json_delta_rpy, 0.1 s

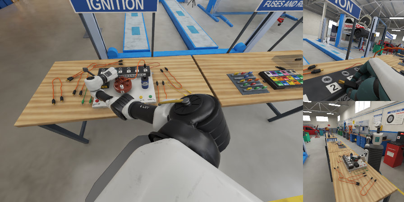R 640 -382 94, 36 -56 -75, -25 -83 50, 2, tips 15 34 124, 16 59 125, 6 44 67, -9 40 59, -21 40 54. Base. Head -52 55. Camera 53 -60 640, 32 -45 -83, -79 -61 3

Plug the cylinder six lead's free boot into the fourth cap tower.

{"arm": {"position": {"x": 0.1, "y": 0.2, "z": 6.6}, "rotation": {"roll": 0.1, "pitch": 0.4, "yaw": 0.0}, "grip": 0.00, "thumb": {"thumb_x": 0.5, "thumb_y": 1.0, "thumb_z": -0.5}, "index": {"index_x": 0.5, "index_y": -1.0, "index_z": -0.5}, "little": {"little_x": -0.2, "little_y": -0.2, "little_z": -1.5}}}
